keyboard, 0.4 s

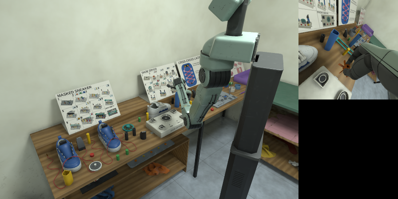R 272 813 1457, 0 100 1, 65 -1 76, 5, tips 19 40 148, 21 76 150, 8 54 76, -14 51 68. Base. Camera 952, -1 47 88, 100 1 0

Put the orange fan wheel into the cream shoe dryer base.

> a73 r9 s50 q9 x5
